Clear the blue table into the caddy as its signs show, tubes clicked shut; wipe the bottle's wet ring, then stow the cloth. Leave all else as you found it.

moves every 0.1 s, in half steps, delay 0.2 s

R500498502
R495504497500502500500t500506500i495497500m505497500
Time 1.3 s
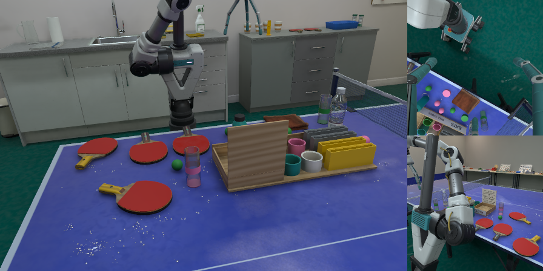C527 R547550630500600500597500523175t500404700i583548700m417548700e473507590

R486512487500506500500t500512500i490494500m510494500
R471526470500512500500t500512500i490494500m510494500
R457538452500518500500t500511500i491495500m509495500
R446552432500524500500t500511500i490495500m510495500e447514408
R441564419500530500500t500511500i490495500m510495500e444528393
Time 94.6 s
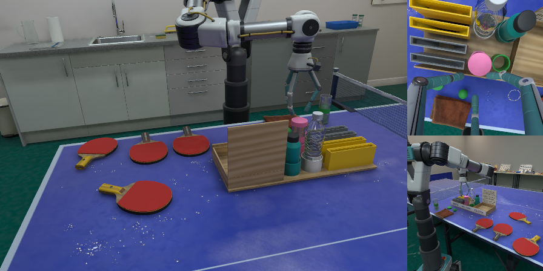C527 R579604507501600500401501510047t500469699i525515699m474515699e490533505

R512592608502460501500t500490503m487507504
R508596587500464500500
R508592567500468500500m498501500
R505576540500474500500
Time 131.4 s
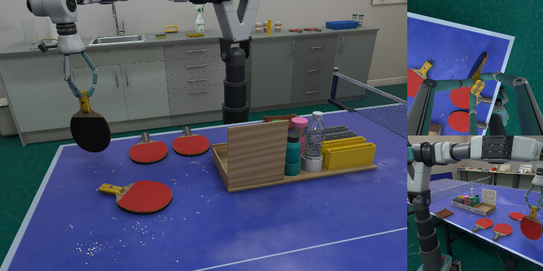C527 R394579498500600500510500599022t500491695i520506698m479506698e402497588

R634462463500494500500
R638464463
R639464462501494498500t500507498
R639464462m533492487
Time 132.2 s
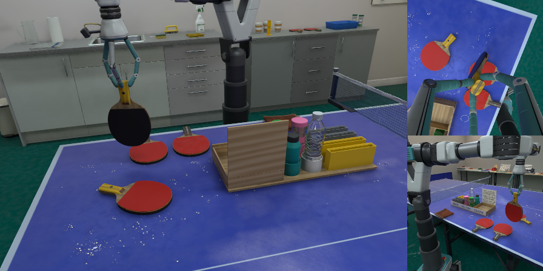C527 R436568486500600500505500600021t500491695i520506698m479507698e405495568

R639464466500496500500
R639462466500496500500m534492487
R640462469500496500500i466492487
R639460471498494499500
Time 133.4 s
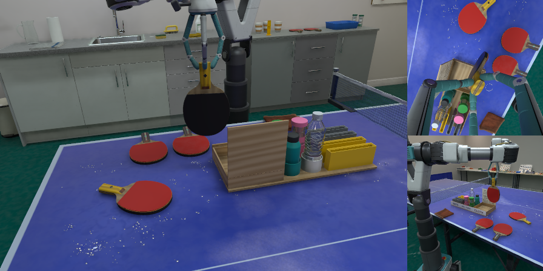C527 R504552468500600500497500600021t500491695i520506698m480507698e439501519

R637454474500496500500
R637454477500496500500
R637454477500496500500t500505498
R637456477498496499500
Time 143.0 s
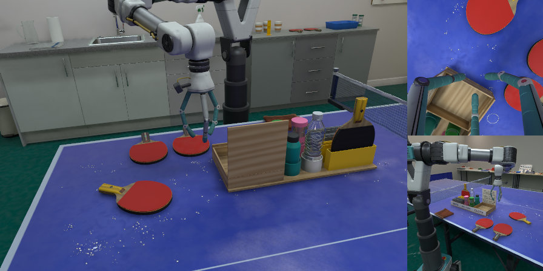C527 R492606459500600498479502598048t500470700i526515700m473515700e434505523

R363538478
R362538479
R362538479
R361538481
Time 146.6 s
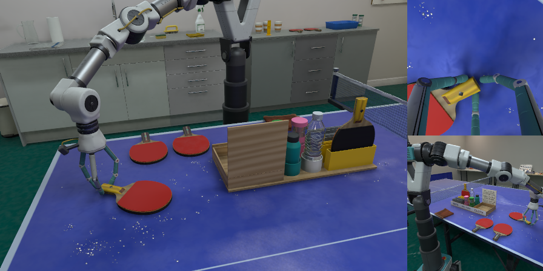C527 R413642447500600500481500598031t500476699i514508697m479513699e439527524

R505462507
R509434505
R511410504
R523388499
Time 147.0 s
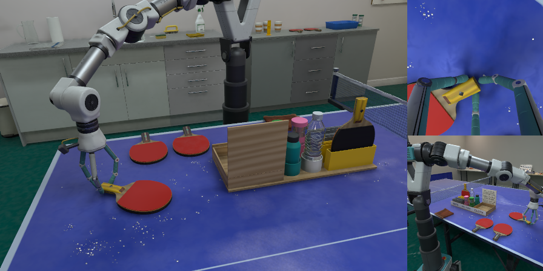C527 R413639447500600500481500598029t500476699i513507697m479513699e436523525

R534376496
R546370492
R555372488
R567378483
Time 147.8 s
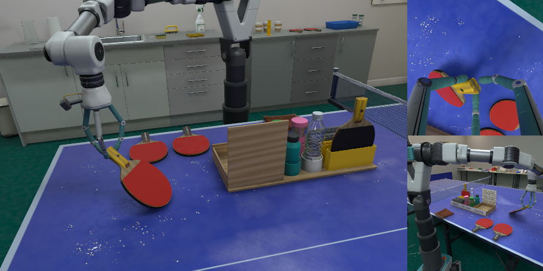C527 R427603442500600500481500598029t500476699i513507697m480514699e427505530

R614432466e548484452
R610450468
R597462470
R576476479
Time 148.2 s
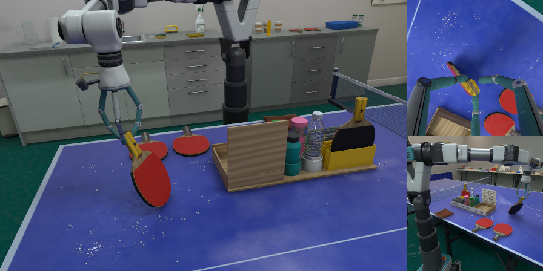C527 R443592437500600500481500598029t500476699i513507697m480514699e431503526

R556484486m505491498
R533490494
hold
hold
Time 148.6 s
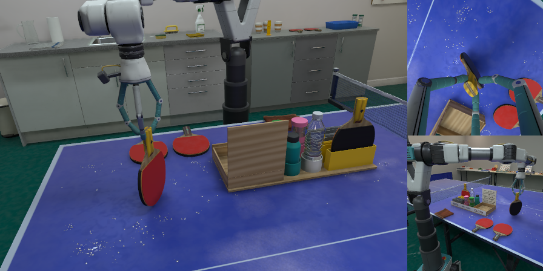C527 R456588432500600500481500598029t500476699i513507697m479513699e438501520

hold
R502496505
hold
R502494505t500512497i492496497m515488494
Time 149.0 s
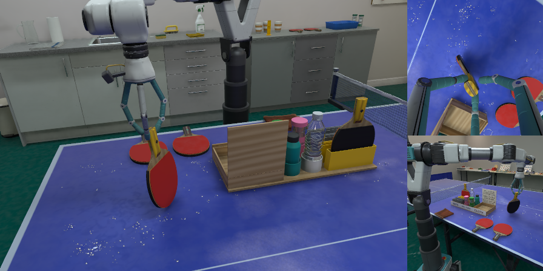C527 R458587431500600500481500598030t500476699i513507697m478513699e439501519

R502490505t500520494i482490493m525482490
R502484505t500524492i479488491m529479487
R502476505500498500500t500525492m527475487
R503470506499494502500i486492494m526474487
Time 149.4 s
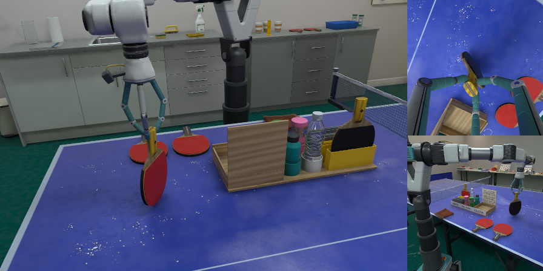C527 R458587431500600500481500598022t500478698i506503694m481514699e439501519

R507466508499490502500m526473487
R516462516500482500500m526472486
R526460526500476500500
R543456538500468500500
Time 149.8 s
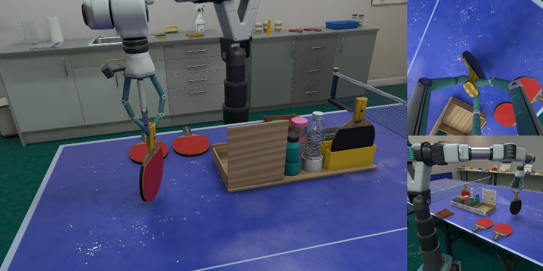C527 R459583432500600500478500597020t500478698i504502694m482514699e438500520

R557452553500460500500i487493494m525471486
R575448566500456500500
R589446578500452500500
R599446584500452500500
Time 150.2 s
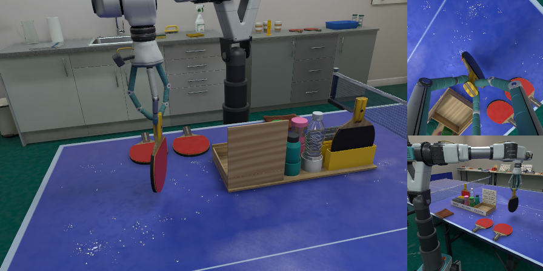C527 R466577438500600500460500592020t500478698i503502694m481514699e434498523

R606446588503450499500m525471486
R609448587503452499500
R616448584503452499500e511486493
R619450579501452498500i488494495m525470486e518482485
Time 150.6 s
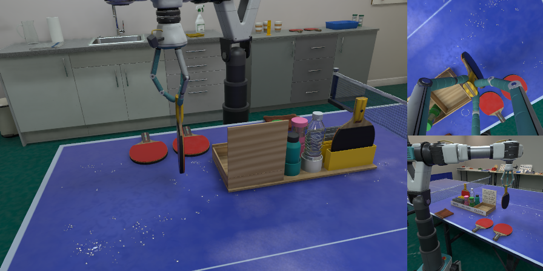C527 R479570449500600499439500579020t500478698i503502694m481513699e432498525

R621450574500452500500
R624452568500454500500
R628452561500454500500
R633452553501456498500i490495495
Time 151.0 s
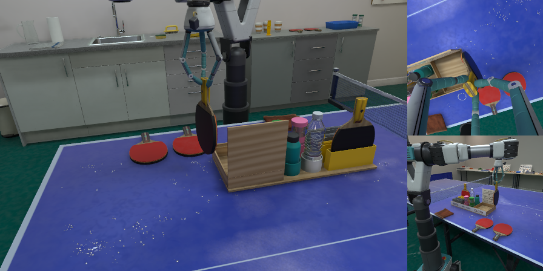C527 R499562462500600499420500560020t500478698i503502694m480512699e434495523

R634454548503456499500
R636456545503456499500e583470451
R638456541500454500500
R639458540500454500500
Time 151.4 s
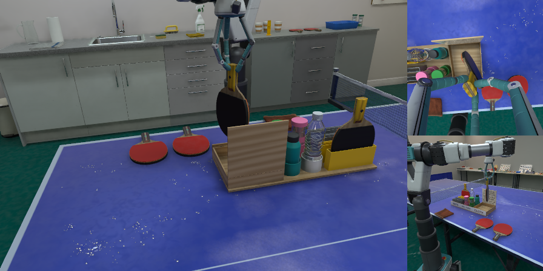C527 R520555471500600500407500537020t500478698i502502694m479512699e444491516

R640460538500456500500t500524492i491495495m526470485
R640464536501456498500
R642470533501456498500
R643478528499456497500i492495496e617480472
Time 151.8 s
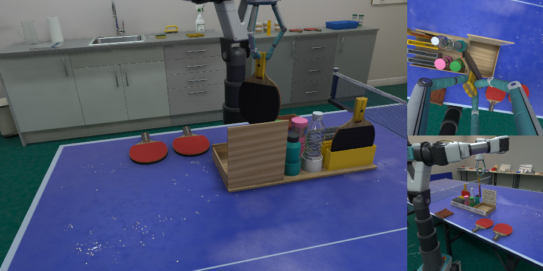C527 R543549477499600500401499512020t500478698i502502694m479512699e461486508

R645486525498456499500e623482478
R644496517498456499500e624490483
R645506511498456499500i493495497m527471485e629502488
R642520505501456498500e632506494
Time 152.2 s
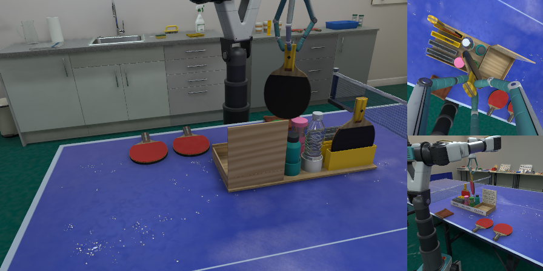C527 R569545481500600500401500484020t500478698i502502694m478511699e487482502

R638532500501456498500e631516501
R631544496499456497500
R621554493498458499500
R607558490498462499500
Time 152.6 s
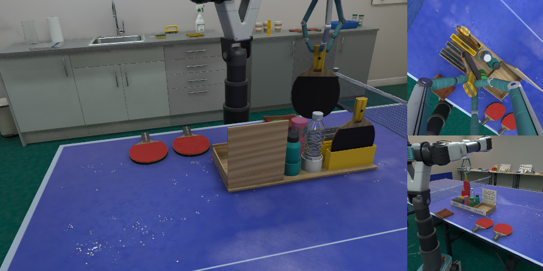C527 R590548482500600501407500462020t500478698i502502694m479511699e504483501

R589558489498466499500i494495497
R569550488498472499500
R550540489498478499500
R532526493498486499500
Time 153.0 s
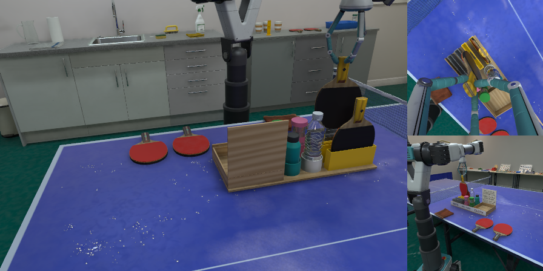C527 R609558480500600501418500442020t500478698i502502694m479511699e523488503

R520514497
R510504499499496497500
R505500503
Rt499524492i495496497m528471485
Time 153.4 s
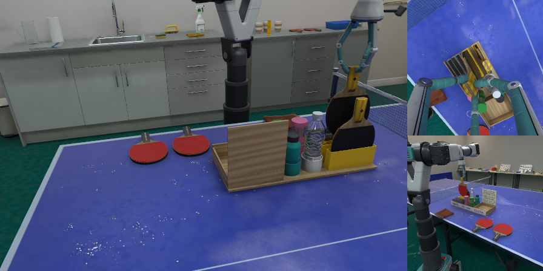C527 R615564477500600500424500434020t500478698i502502694m479511699e530491505

hold
hold
hold
hold
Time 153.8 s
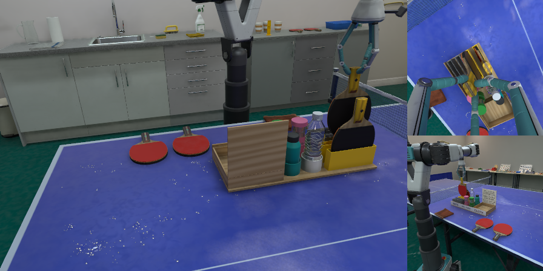C527 R616564477501600500425501434021t500478698i503502694m479512699e531492505

R498496503
R497498501t499524493i496495498
hold
hold
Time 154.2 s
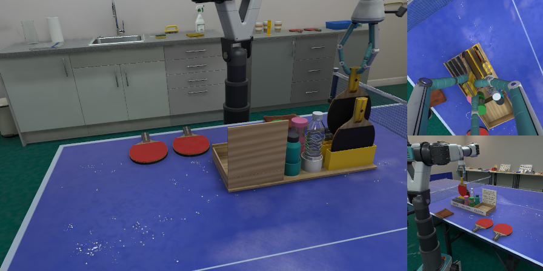C527 R616564477501600500425501434021t500478698i503502694m479512699e530492505

Rt499525492m528472485
Rt499525492
R500496504t499525492i496496498
Rt499524492
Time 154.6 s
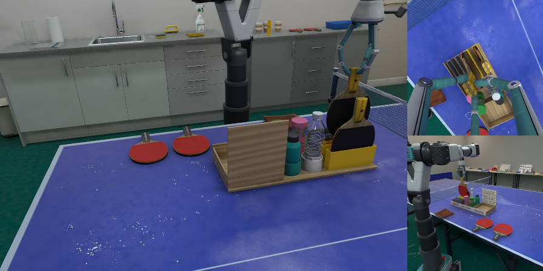C527 R616564477501600500425501434021t500477699i503502694m479511699e530492505

R500498504t499524492
R499500506499498502500t499524492
R497506505t499525492
R496510507500496500500t499525492
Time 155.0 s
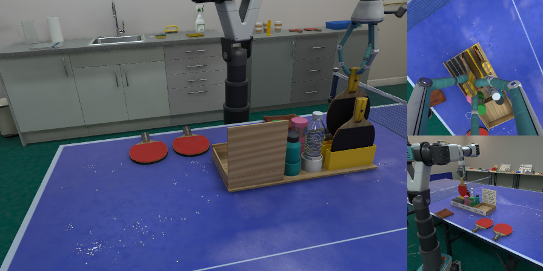C527 R616565477501600500425501434021t500477699i503502694m479511699e530492505

R496516507500496500500t499524492
R496516507t499524492
R497514505t499524492
R500510504t499525492
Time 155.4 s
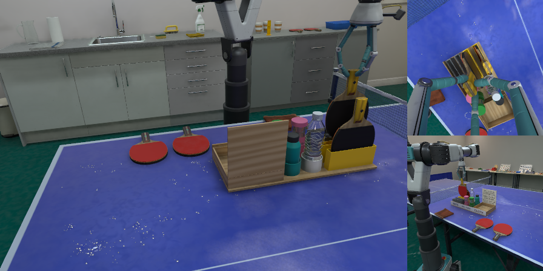C527 R615567478500600500427500432021t500477699i503502694m479512699e530493505

Rt499525492
Rt499525492
Rt499524492
Rt499524492
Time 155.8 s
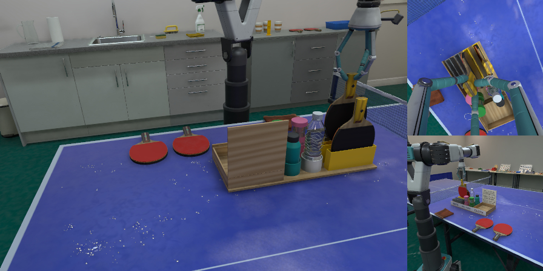C527 R615569478500600500427500432021t500477699i503502694m479512699e529494505

Rt499525492
Rt499525492
R500500504t499525492
R500510504t499525492
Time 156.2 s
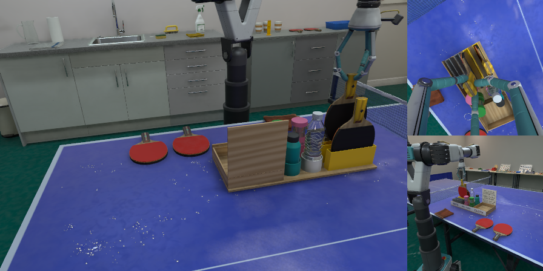C527 R615569478500600500427500432021t500477699i503502694m479512699e529494505

R502524505t499525492
R502542505497500501500t499525492
R502556508t499525492
R504560509496500500500t499525492
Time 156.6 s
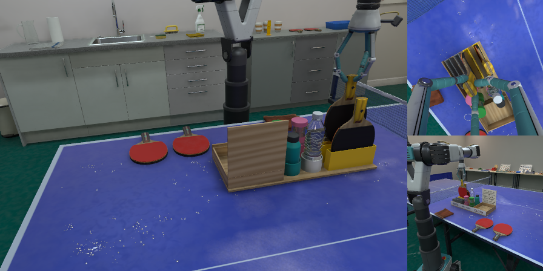C527 R615571478500600500427500432021t500477699i503502694m479512699e529495505

R502554508t499525492
R503544506t499525492
R502532505t499516496i497497499m520483492
R502518505t500504499i499499500m504495499
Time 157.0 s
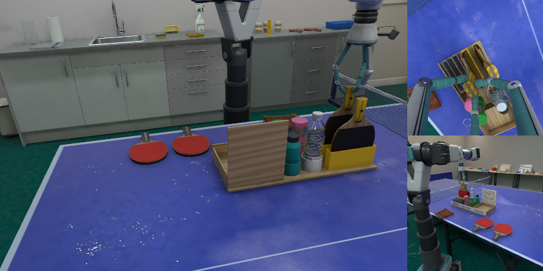C527 R615582479500600498427499432021t500477699i503502694m479512699e530501505

R500508504t500499500i501500500m499500500
Rt500498500i501501500m498500500
R501504503499500502500t500498500i502501500m499500500
R501502503t500498500i503501500m498500500
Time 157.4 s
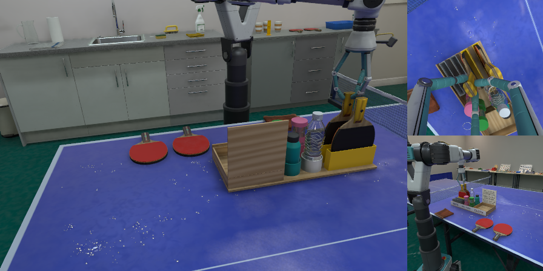C527 R615585479500600498427499432023t500476699i504502695m478513700e530502505

Rt500495500i509505502m496502500
Ri515509503
Rt500498500i515509504m498501500
Rt500501500i511507503m501500500
